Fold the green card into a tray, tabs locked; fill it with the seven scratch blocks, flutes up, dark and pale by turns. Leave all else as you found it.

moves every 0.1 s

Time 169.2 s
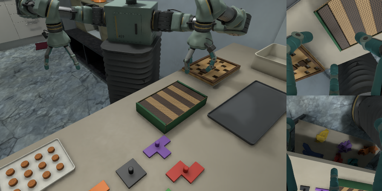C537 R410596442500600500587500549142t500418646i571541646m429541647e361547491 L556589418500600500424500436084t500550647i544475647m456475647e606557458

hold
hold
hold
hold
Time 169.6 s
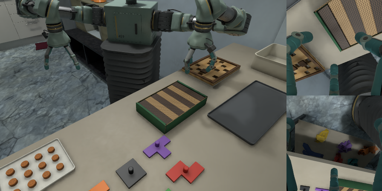C537 R410596442500600500587500549142t500418646i571541646m429541647e361547491 L556589418500600500424500436084t500550647i544475647m456475647e606557458

done
